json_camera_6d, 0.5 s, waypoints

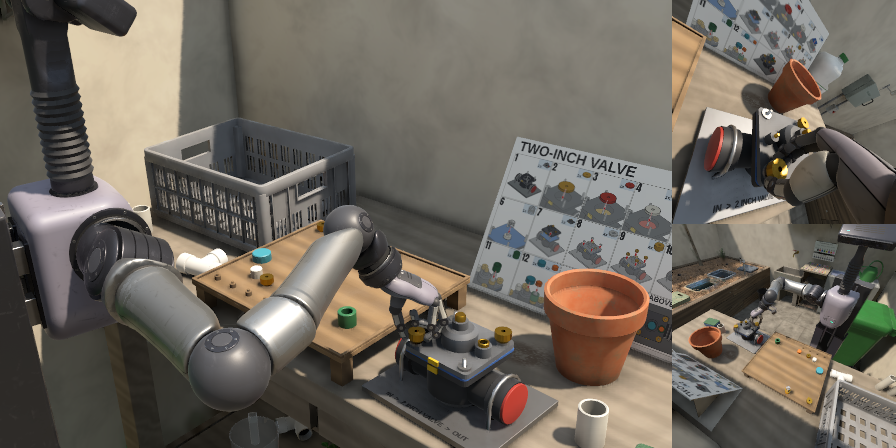R 119 161 1176, 2 91 42, 100 -2 0, 19, tips 12 24 104, 20 55 105, 5 56 105, -8 34 54. Base. Camera 768, -4 -91 -42
{"arm": {"position": [0.119, 0.161, 1.176], "rotation": [-0.006, -0.421, 0.907, 1.000, -0.024, -0.005], "gripper": 0.019, "thumb": [0.012, 0.024, 0.104], "index": [0.020, 0.055, 0.105], "middle": [0.005, 0.056, 0.105], "ring": [-0.008, 0.034, 0.054]}, "base": [0.000, 0.000, 0.000]}

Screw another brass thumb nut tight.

{"arm": {"position": [0.120, 0.161, 1.176], "rotation": [0.926, -0.191, 0.325, 0.375, 0.383, -0.844], "gripper": 0.004, "thumb": [0.014, 0.043, 0.098], "index": [0.019, 0.046, 0.102], "middle": [0.005, 0.046, 0.102], "ring": [-0.008, 0.034, 0.051]}, "base": [0.000, 0.000, 0.000]}
